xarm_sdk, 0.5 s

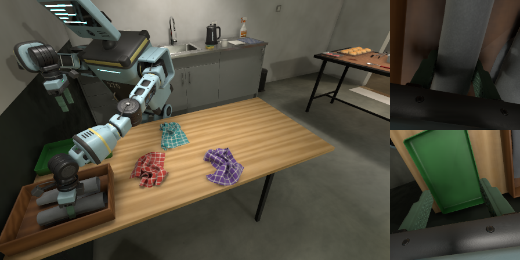R 458 40 307, 1 1 -100, 77 64 1, 70. L 721 255 29, 20 -11 -97, -69 -72 -6, 49. Base. Camera 879 873 681, -72 -36 -59, -42 91 -4
right.set_servo_cartesian([457.7, 40.5, 307.0, 179.4, -0.2, 129.5])
right.set_gripper_position(543)
left.set_servo_cartesian([721.4, 254.6, 29.1, -176.4, -12.6, -44.2])
left.set_gripper_position(379)
base.move(0.0, 0.0, 0.0)

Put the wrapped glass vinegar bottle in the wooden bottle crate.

right.set_servo_cartesian([457.9, 40.6, 306.8, 179.4, -0.3, 129.5])
left.set_servo_cartesian([721.4, 254.6, 30.1, -176.4, -12.6, -44.2])
left.set_gripper_position(303)
base.move(0.0, 0.1, 0.0)
